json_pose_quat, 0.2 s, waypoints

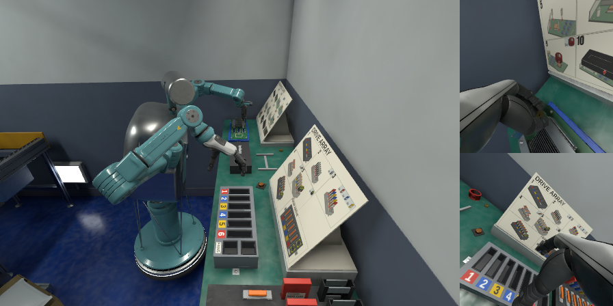R 339 -420 241, 0 0 -100, 94 -35 0, 96, tips 15 -12 123, 21 106 124, 4 106 125. L 590 445 61, 0 0 -100, -38 -93 0, 13, tips 18 -33 124, 24 -60 125, 6 -60 125. Base. Camera 255 -1069 701, 13 85 -52, 99 -17 -3
{"right": {"position": [0.339, -0.420, 0.241], "rotation": [0.000, 0.821, 0.571, 0.001], "gripper": 0.096, "thumb": [0.015, -0.012, 0.123], "index": [0.021, 0.106, 0.124], "middle": [0.004, 0.106, 0.125]}, "left": {"position": [0.590, 0.445, 0.061], "rotation": [0.002, 0.981, -0.193, -0.001], "gripper": 0.013, "thumb": [0.018, -0.033, 0.124], "index": [0.024, -0.060, 0.125], "middle": [0.006, -0.060, 0.125]}, "base": [0.000, 0.000, 0.000]}

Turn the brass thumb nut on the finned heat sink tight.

{"right": {"position": [0.339, -0.419, 0.241], "rotation": [0.001, 0.821, 0.571, 0.001]}, "left": {"position": [0.590, 0.446, 0.060], "rotation": [0.002, 0.928, -0.373, -0.001], "gripper": 0.000, "thumb": [0.017, -0.054, 0.116], "index": [0.022, -0.051, 0.121], "middle": [0.006, -0.052, 0.121]}}
